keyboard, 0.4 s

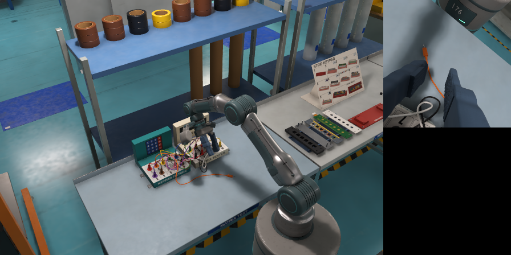R 61 1207 1290, 36 74 -56, -66 -22 -72, 32. Base. Camera 1347, -2 63 78, 100 3 0

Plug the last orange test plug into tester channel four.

> d66 f54 s15 k7 q8 l9
